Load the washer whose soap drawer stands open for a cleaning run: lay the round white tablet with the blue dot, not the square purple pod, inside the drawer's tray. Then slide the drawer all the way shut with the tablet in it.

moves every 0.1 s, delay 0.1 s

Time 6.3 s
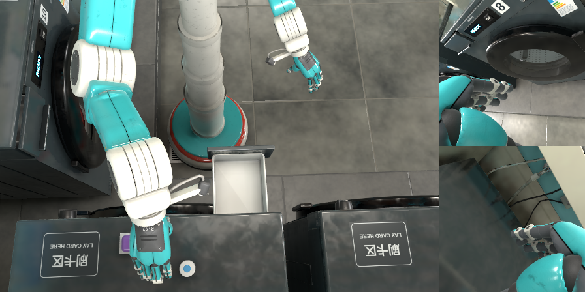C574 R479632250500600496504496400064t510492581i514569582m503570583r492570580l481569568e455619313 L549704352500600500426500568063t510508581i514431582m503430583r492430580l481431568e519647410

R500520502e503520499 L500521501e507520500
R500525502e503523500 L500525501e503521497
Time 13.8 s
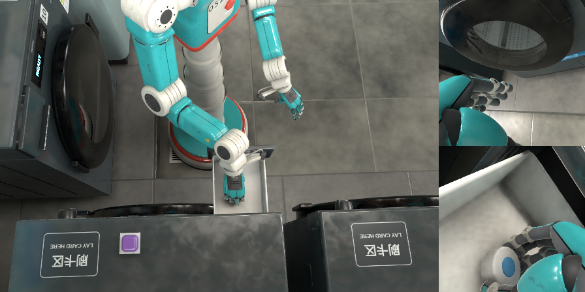C574 R512724285508600500505500400029t510510582i514549583m503549583r492543580l482544572e466692337 L549753352500600500426500568063t510508581i514431582m503430583r492430580l481431568e523696412

R499472501499502500500t500495500i500505500m500505500r500506500l500506500e500496492
R499459503498502501500t500490500i500511500m500510500r500514500l499515500
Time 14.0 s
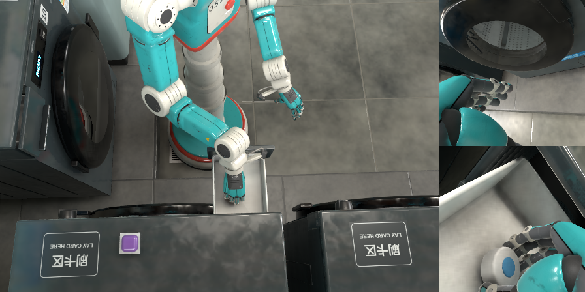C574 R512720285508600500503500400033t510509582i514551583m502551583r492545580l482547572e466692336 L549753352500600500426500568063t510508581i514431582m503430583r492430580l481431568e523696412

R500453509497503501500t500493500i500509500r500513500l500512499
R500460524496505502500m501505500r500511500l501508499
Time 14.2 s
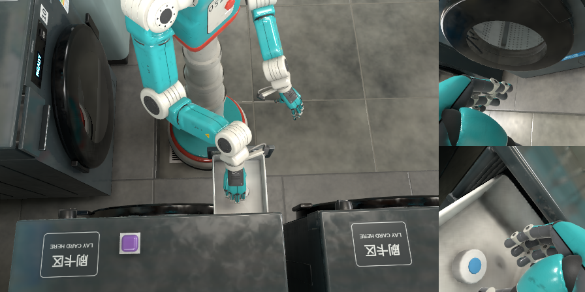C574 R511711285507600498502498400045t510503583i514558583m502557583r492553581l481556573e466691334 L549753352500600500426500568063t510508581i514431582m503430583r492430580l481431568e523696412

R500472540495507503500l501503499
R499485551495507503500
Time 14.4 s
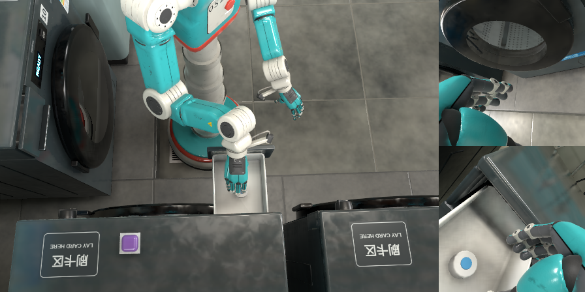C574 R511703291506600495498495400049t510501582i514561583m502560583r492560581l482559572e467691334 L549753352500600500426500568063t510508581i514431582m503430583r492430580l481431568e523696412

R500495556495507502500
R500500557495508502500e506510533
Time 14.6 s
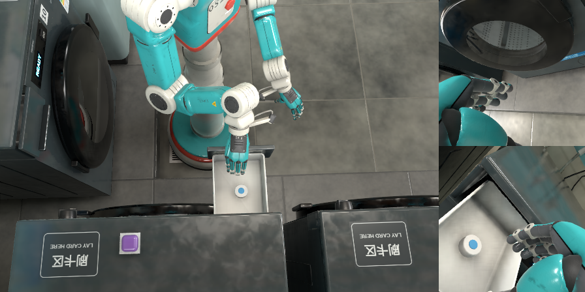C574 R511700302503599490493491401050t510501582i514561583m503560583r492561581l482561571e468693339 L549753352500600500426500568063t510508581i514431582m503430583r492430580l481431568e523696412

R500504555495508503500e509510545
R500517545495507503500e502507547
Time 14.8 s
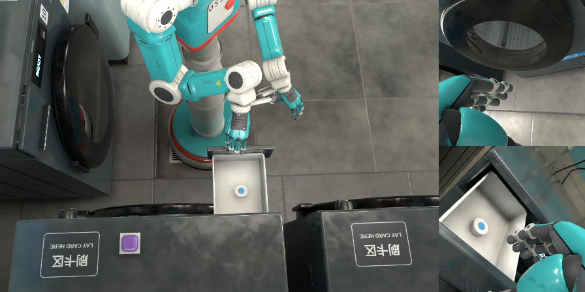C574 R511701314501599486487487402050t510501582i514561583m503560583r492561581l482562571e469695345 L549753352500600500426500568063t510508581i514431582m503430583r492430580l481431568e523696412

R500531532495506503500
R500538513496505502500
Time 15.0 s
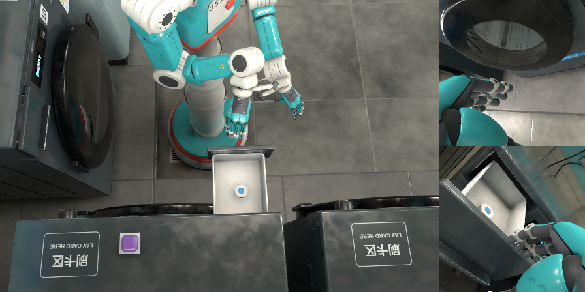C574 R512705322498598483482483403050t510501582i514561583m503560583r492561581l482562571e469697356 L549753352500600500426500568063t510508581i514431582m503430583r492430580l481431568e523696412

R500536496498503501500e494500498
R500523482e498500487
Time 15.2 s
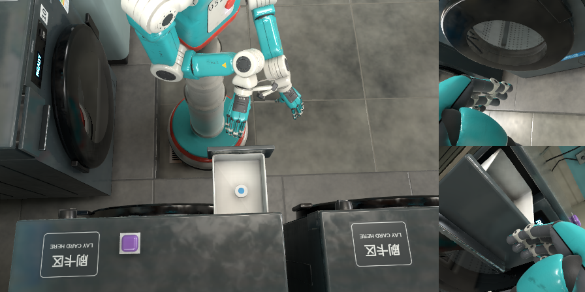C574 R512714324496598480479480404050t510501582i514561583m503560583r492561581l482562571e467697360 L549753352500600500426500568063t510508581i514431582m503430583r492430580l481431568e523696412

R501509473500501500500e503499483
R501501465
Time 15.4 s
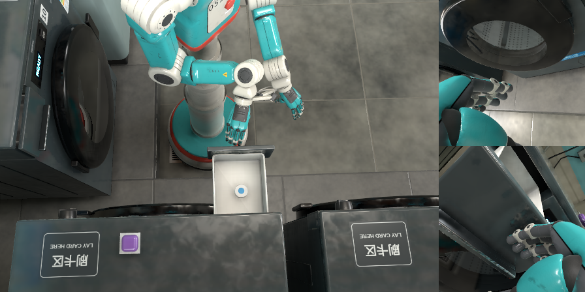C574 R512718319496598480478480405050t510501582i514561583m503560583r492561581l482562571e466697358 L549753352500600500426500568063t510508581i514431582m503430583r492430580l481431568e523696412

R501499459
R501499453m500503500
